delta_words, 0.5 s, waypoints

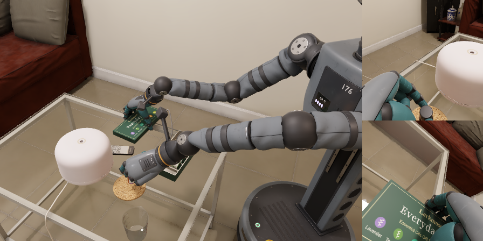R -134 723 860, 2 100 1, -88 1 48, 94, tips 14 -9 124, 21 100 125, 4 100 126, -13 101 122, -28 96 106. L -118 649 564, -33 82 47, 83 1 56, 8, tips 15 -31 124, 16 -62 125, 6 -45 63, -10 -42 56, -22 -42 51. Camera 739, 3 63 77, 100 -4 0

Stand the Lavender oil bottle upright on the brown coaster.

R down 1 tipaway 0 close 14t500526503i500485502m500490501r500496501l500500500 L left 2 down 11 near 2 ccw 1 close 8t501489497i501510497m500501501r500500500l501500500
